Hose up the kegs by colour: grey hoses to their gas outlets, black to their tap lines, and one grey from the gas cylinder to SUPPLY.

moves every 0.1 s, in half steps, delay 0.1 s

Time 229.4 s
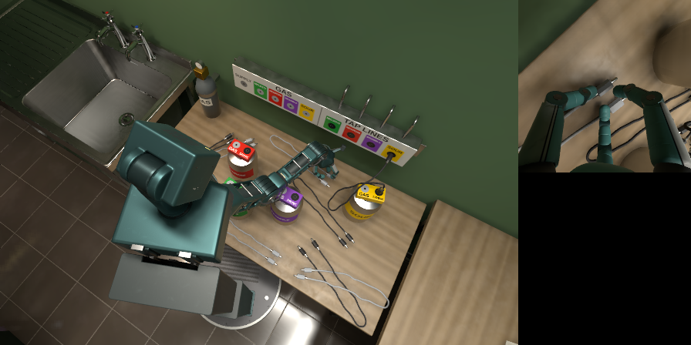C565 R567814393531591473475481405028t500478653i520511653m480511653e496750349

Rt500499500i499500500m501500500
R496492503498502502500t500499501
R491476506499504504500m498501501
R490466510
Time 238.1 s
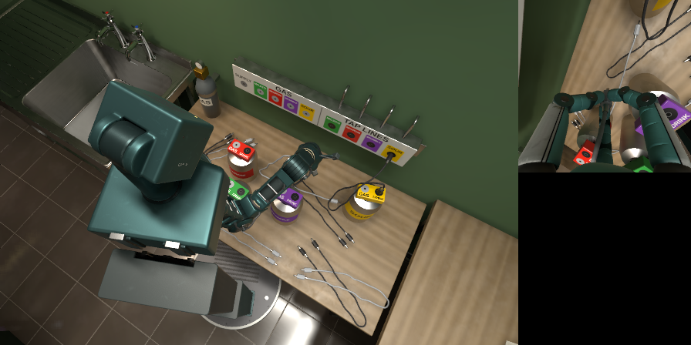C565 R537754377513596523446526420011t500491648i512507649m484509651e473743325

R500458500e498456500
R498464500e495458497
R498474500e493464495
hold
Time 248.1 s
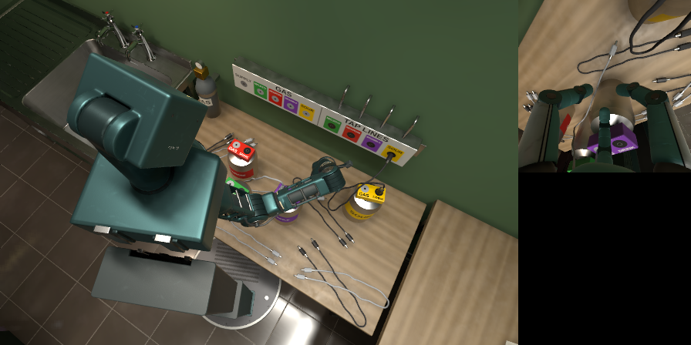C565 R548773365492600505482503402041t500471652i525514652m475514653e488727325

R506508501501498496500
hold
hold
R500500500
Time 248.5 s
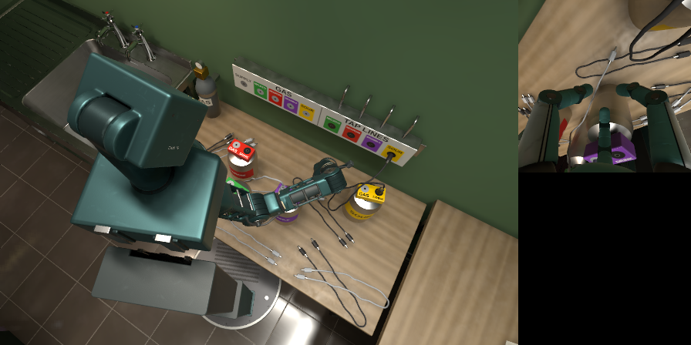C565 R549774365493600506482504402041t500471652i525514652m475514653e488727325

R500510500e502510502
R500526500e502526502
R500542500e500540500
R500546500e500544500
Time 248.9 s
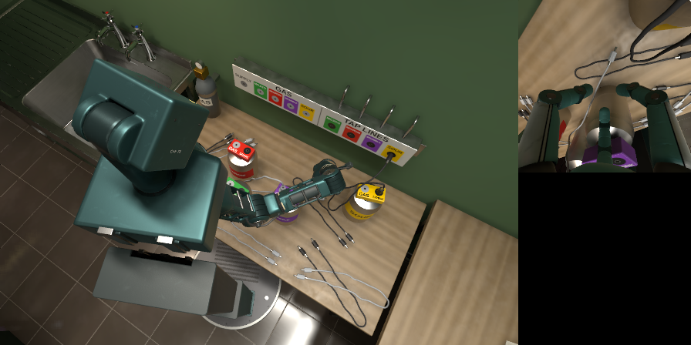C565 R549779365493600505482504402041t500471652i525514652m475514653e488732325

R500542500e502544502
R500530500e502534502
Re502518502
hold
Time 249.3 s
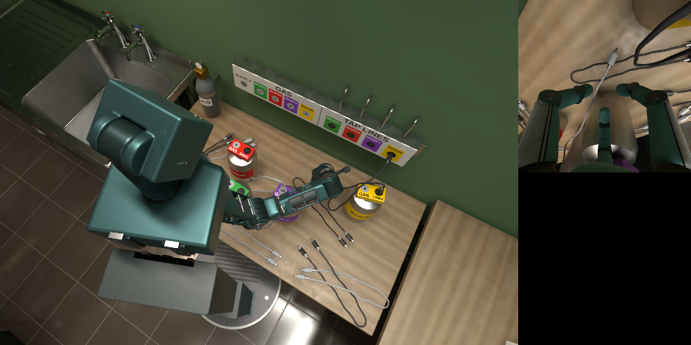C565 R549785365493600505482504402041t500471652i525514652m475514653e488738325

hold
hold
hold
R514522499497500496500
R528542498496498493500
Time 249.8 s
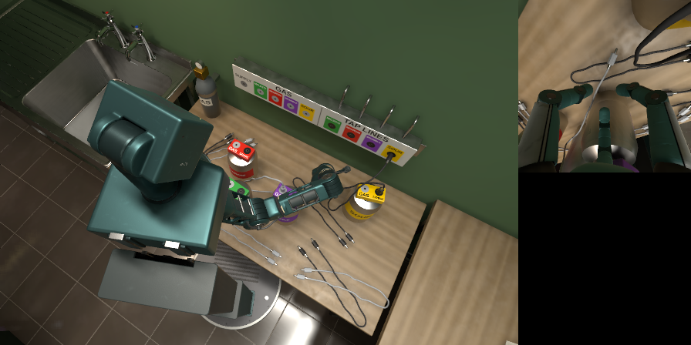C565 R549785365493600506482504402041t500471652i525514652m475514653e488739325

R532556497496498491500
R525558495494498493500
R514556491495498495500
R508546490495496497500
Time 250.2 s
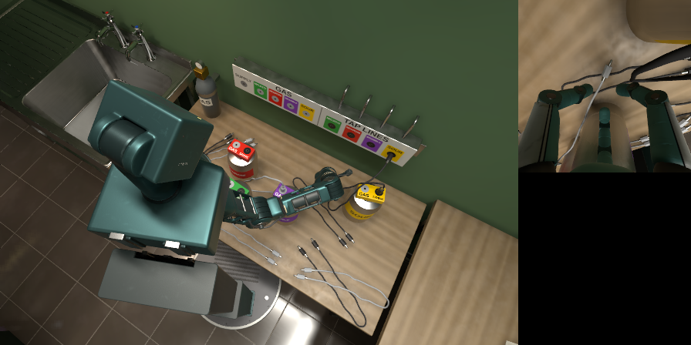C565 R555795365498600502484502401041t500471652i525514652m475514653e490738326

R502532491
R499518496
hold
hold
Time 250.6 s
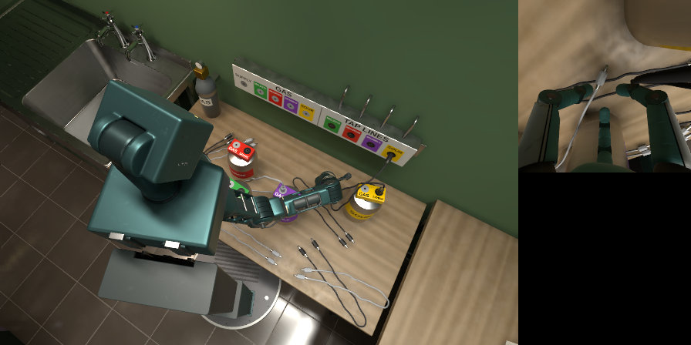C565 R556802363499600500486500401041t500471652i525514652m475514653e491737326

R500500500
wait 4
R504522501500492500500
R509544502500486500500
R511552504500486500500
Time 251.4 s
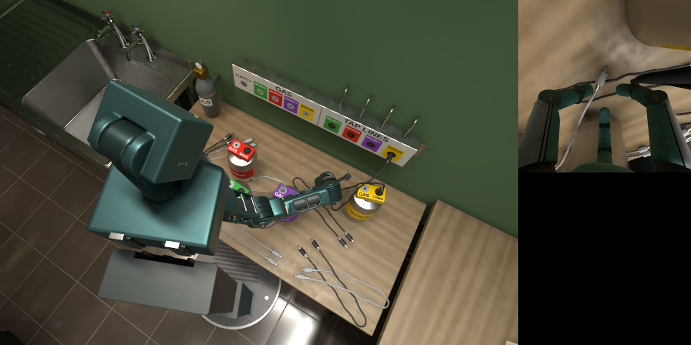C565 R556805363499600500489500401041t500471652i525514652m475514653e494736327

R509548504500488498500
R504544501
R500536500
R498522498500500500500
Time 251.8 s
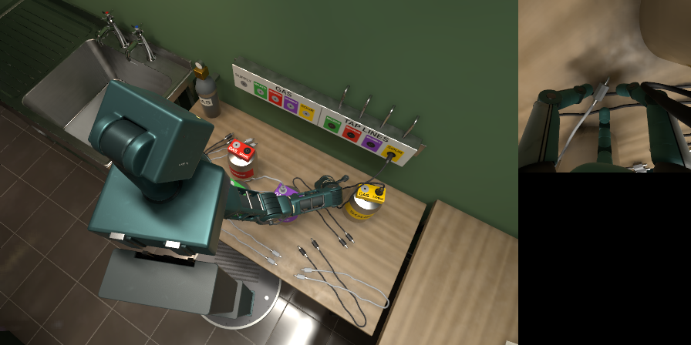C565 R558815364500600500496500400041t500471652i525514652m475514653e499733328

hold
hold
Rt500502500i498499500m503499500
Rt500505500i496498500m504497500
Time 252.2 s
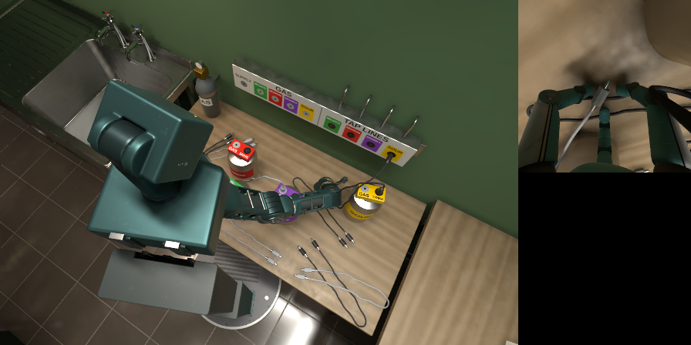C565 R558817363500600500496500400041t500471652i525514652m475514653e499732328

Rm504497500
Rt500505500i496498500m505497500
Rt500505500i496498500m505497500
Rt500505500i496498500m505497500
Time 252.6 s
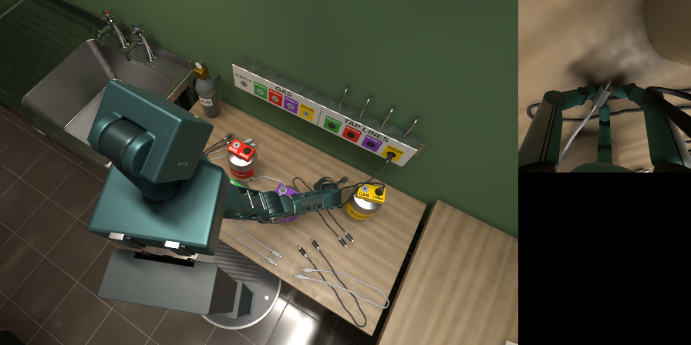C565 R558817364500600500496500400030t500477652i521512652m480511653e499732328

Rt500505500i496498500m505497500
Rt500499500i498499500m500500499
Rt500506498i493496497m508495496
Rt500512495i487492493m514492492
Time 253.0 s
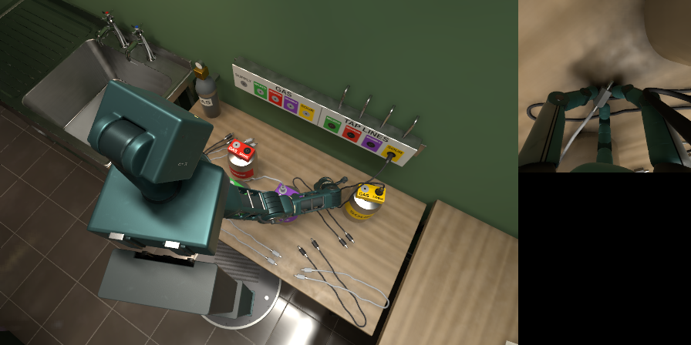C565 R558817363500600500496500400025t500479653i519511653m482510653e499732328

Rt500516493i483490490m518489490
Rt500511495i489494495m511494495
hold
hold
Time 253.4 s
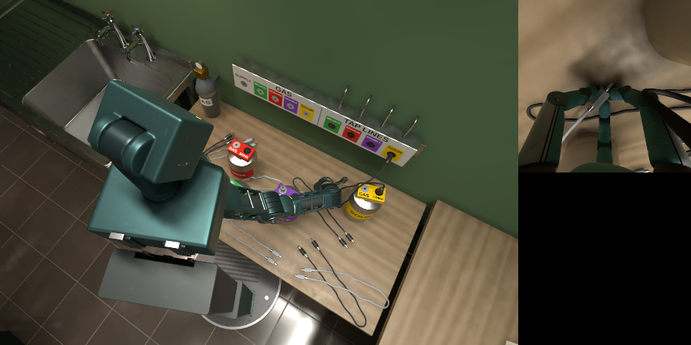C565 R558817363500600500496500400018t500478653i514508651m489506650e499732328

hold
R500486508
R496474521
R489476547
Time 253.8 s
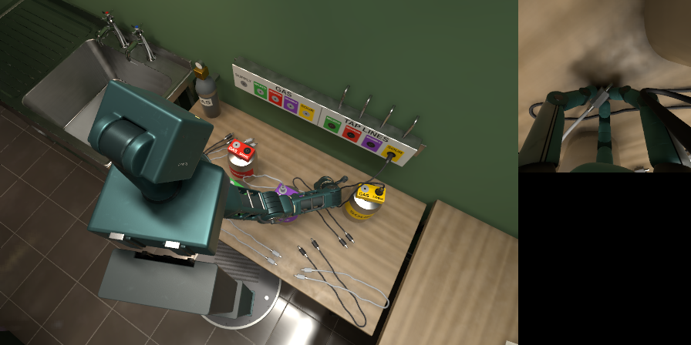C565 R558815365500600500496500400018t500478653i514508651m489506650e499733328

R482488569
R481496586
R478498590
R471498590
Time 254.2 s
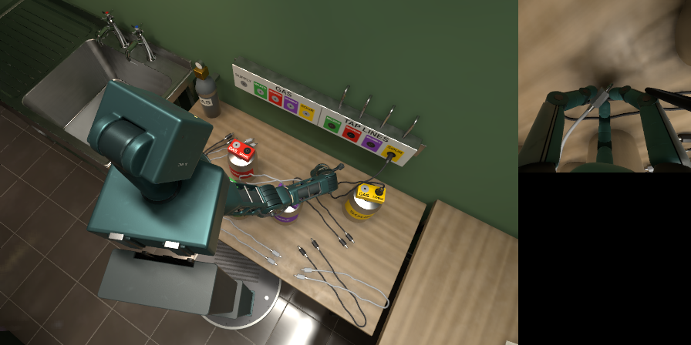C565 R554813379500600499496499400018t500478653i514508651m489506650e497732334

R462500583
R457498580
R455500579
R457502576
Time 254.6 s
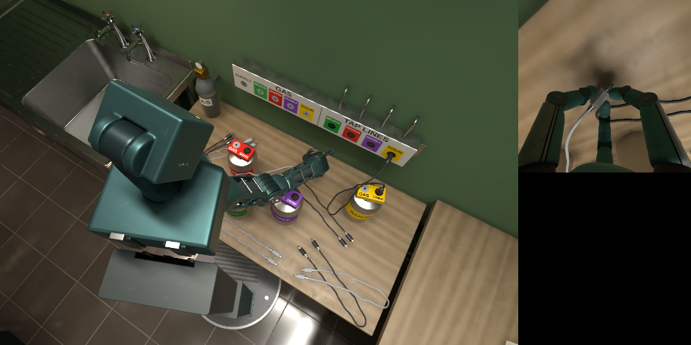C565 R546813396500600499496499400018t500478653i514508651m489506650e496730342

R461506567
R474518544
R488528521t500510496i493496497m505497497
R497522505t500503499i498499499m502499499
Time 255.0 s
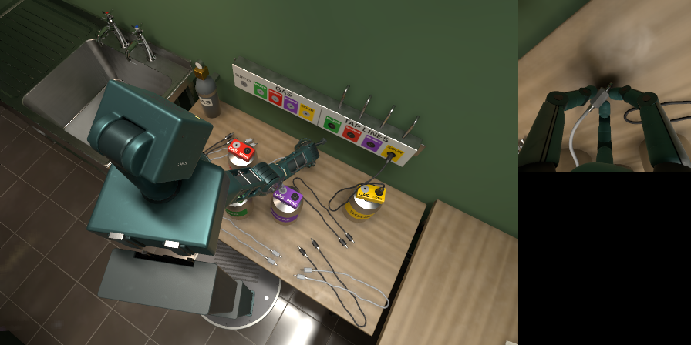C565 R539816408500600499496499400018t500478653i515508651m489506650e496726352

Rt500499500i501500500m499500500
Rt500499500i501501500m499501500
Rt500499500i502501500m498501500
Rt500498500i502501500m498501500
